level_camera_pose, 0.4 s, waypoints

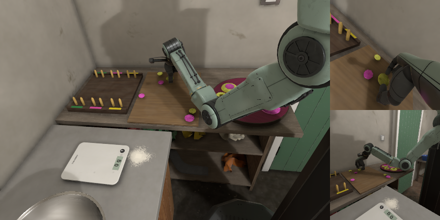R -19 604 950, 0 100 0, 1 0 100, 21, tips 22 28 129, 23 83 131, 8 53 76, -13 50 69. Base. Camera 642, -5 66 75, 100 8 0
R495651488500600500501500600021t500500500i500500500m500500500r500500500 B500500500

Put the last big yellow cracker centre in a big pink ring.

R511644478500600500501500600006t500505498i501494498r500502498
